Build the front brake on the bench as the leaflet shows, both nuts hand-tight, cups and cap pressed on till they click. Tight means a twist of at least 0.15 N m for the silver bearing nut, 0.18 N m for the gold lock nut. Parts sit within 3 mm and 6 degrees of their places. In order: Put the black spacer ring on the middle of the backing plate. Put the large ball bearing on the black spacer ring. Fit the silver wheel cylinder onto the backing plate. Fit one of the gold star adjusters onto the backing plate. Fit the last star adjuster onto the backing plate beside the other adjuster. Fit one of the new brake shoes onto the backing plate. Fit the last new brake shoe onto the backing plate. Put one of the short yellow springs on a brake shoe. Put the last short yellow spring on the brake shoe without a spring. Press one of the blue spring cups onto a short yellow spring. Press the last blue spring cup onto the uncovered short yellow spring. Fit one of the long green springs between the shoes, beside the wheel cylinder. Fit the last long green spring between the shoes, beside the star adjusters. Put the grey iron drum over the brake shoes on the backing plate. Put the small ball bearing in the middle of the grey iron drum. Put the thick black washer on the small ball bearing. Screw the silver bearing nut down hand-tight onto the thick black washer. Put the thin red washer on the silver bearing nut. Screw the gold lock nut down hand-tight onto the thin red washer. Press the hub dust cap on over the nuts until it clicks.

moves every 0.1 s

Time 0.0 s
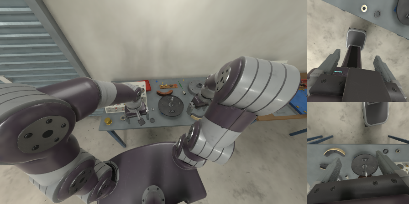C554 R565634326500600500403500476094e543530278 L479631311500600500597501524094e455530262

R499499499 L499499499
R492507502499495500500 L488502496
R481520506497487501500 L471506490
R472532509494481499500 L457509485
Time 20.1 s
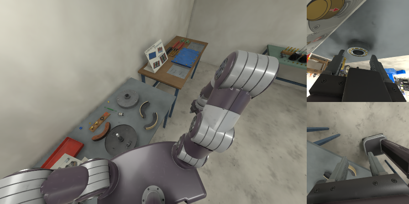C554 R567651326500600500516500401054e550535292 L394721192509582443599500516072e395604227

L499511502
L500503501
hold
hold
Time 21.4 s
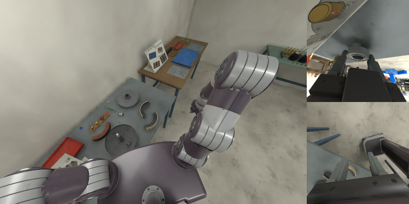C554 R567651326500600500516500401054e551535292 L394718192508582443599501515057e396601227

L501476501
L501490500
hold
hold
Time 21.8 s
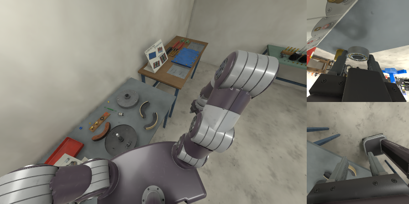C554 R567651326500600500516500401054e550535292 L394712192508582443599500515057e396596228

L500490516500503500500
L500481533500507500500
L501475544500510500500
L502474548500511500500
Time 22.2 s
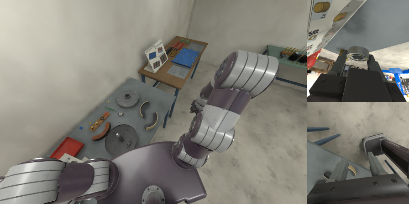C554 R567651326500600500516500401054e551535293 L394706203503582442600501507057e398589238

L502473550501511500500
L502473549501511499500
L502473549501512499500
L502473549500511499500
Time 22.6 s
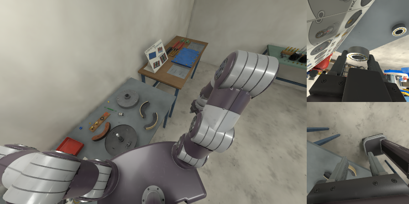C554 R567651326500600500516500401054e551535292 L394694223493582443599501490057e403577256

L502473549500511499500
L501473550501511499500
L501473549501511499500
L502473549501511499500
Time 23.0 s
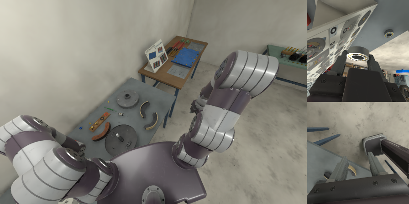C554 R567651326500600500516500401054e550535292 L395682244484582444596501474057e411566271

L502473548500511499500
L502473549500512499500
L502473549500512499500
L503474549501511499500
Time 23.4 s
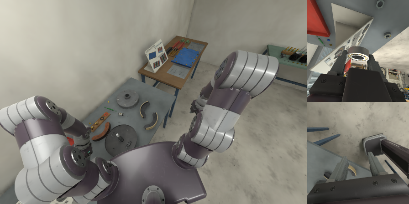C554 R567651326500600500516500401054e550535292 L396671264475581448590500457057e421557279

L509478549501511499500
L516484549500511500500
L526495546500511500500
L535504541501512499500
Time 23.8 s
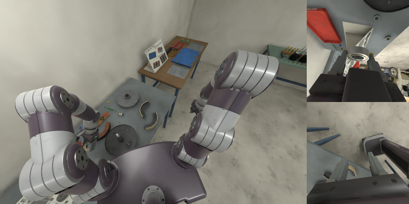C554 R567651326500600500516500401054e550535292 L401664282468581452584501445057e431554286

L541513534501512499500
L544517530501511499500
L545520527500511499500
L544520526500511499500
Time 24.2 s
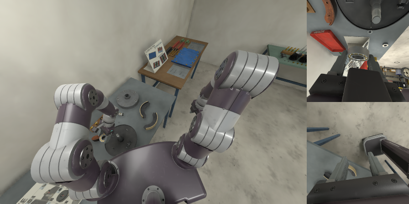C554 R567651326500600500516500401054e550535292 L420671298459581458572501430057e444560295

L538518522501510499500
L531514518501508498500
L519508510501505498500
L509503504
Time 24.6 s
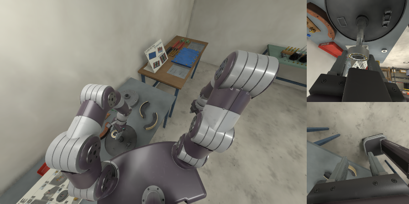C554 R567651326500600500516500401054e550535291 L433677305455582463563500423057e454566299

L502501500500501500500
hold
L499499499
hold
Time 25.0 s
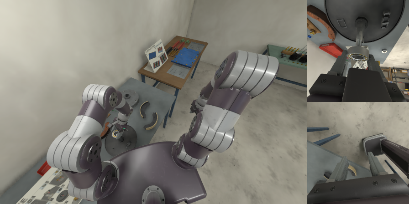C554 R567651326500600500516500401054e550535292 L433677305455582464563500422057e455566300

hold
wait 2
L499499497
hold
hold
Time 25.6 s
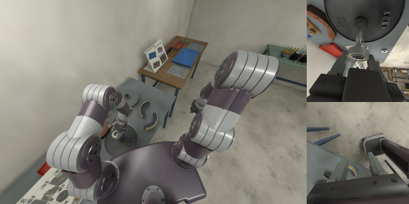C554 R567651326500600500516500401054e550535292 L433677305455582464563500422057e455566300

hold
L499501501
L498504502500500501500
L498508501
L499512499
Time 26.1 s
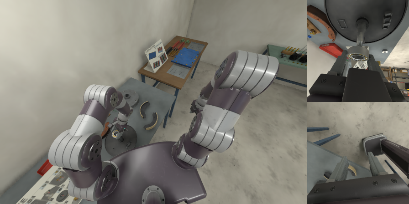C554 R567651326500600500516500401054e550535292 L433679306454581464563500422057e455568301

L500521499500500500500
L500530498
L500535499
L500536499
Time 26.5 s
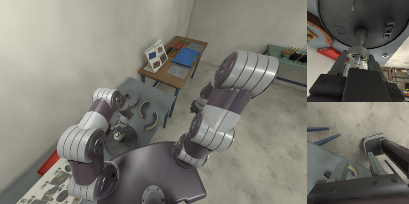C554 R567651326500600500516500401054e550535292 L433691306454581463563500422057e456578306

L500536499
L500533499
L499522499
L500510499
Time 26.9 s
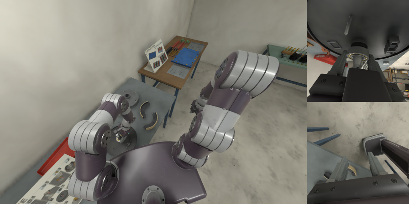C554 R567651326500600500516500401054e550535291 L433705305454581463563500422057e456590310

hold
hold
hold
L499499499500500500514
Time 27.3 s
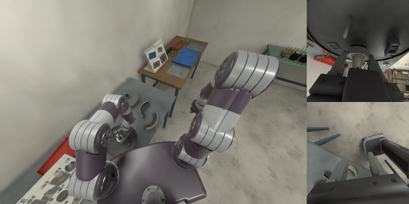C554 R567651326500600500516500401054e550535292 L433705305454581463563500422057e457591310

L499499499500500500507
hold
hold
L500497499
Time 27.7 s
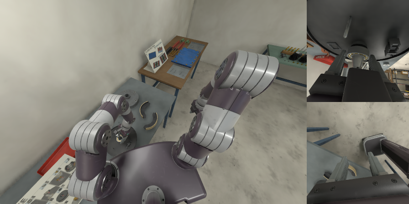C554 R567651326500600500516500401054e550535292 L433705306454581463563500422064e456591310

L500493499
L499483498
L499471498
L500463498
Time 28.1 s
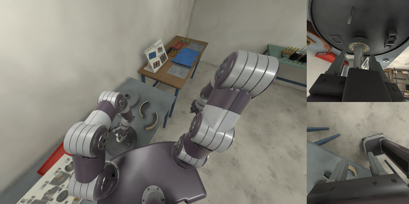C554 R567651326500600500516500401054e550535291 L433697305454581464563500422064e456585308

L500459499
L499459498
L499460499
L504470508501502499500
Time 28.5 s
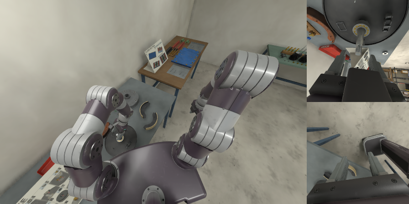C554 R567651326500600500516500401054e550535292 L433680306454582464562501422064e455570302

L511488524503507495500
L513504538505511492494
L507514547506513490500
L498521551507514489492
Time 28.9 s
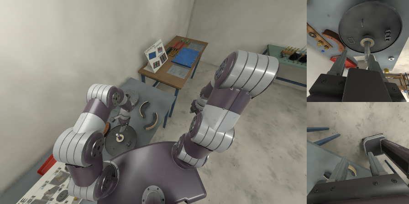C554 R567651326500600500516500401054e550535292 L437683323460589477549500413051e455569303

L489525550507515488500
L483526547506515488493
L480527545506516488500
L480527545506516487497
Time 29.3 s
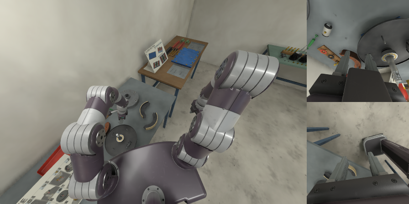C554 R567651326500600500516500401054e550535291 L431694342473596490529499404041e448578310

L480527545505515487500
L480527545505515487500
L481527544504515487500
L482524541503515487500
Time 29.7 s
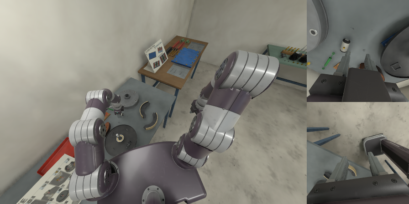C554 R567651326500600500516500401054e550535291 L424706361491600498508498400041e436592317

L484521535502513489500
L488515525502509492500
L494507511502504496500
hold
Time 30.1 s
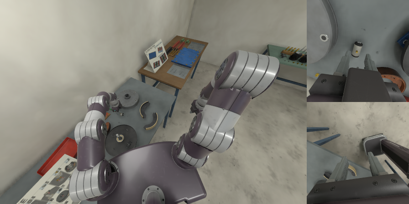C554 R567651326500600500516500401054e551535291 L420711369500600499497499400041e430606320

L500499499
hold
L500504500501503500500
L501513502501507500500
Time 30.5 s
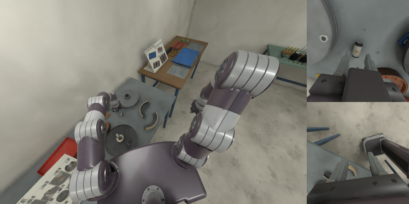C554 R567651326500600500516500401054e550535291 L420713370500600500494500400041e430606320

L501521502501508500500
L501526501
L500524499
L500515499
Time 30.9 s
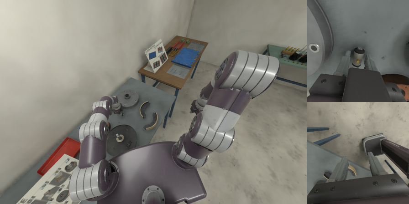C554 R567651326500600500516500401054e550535291 L420722370500600500489500401041e430616320

L499506499
hold
hold
L500499499500500500470
hold
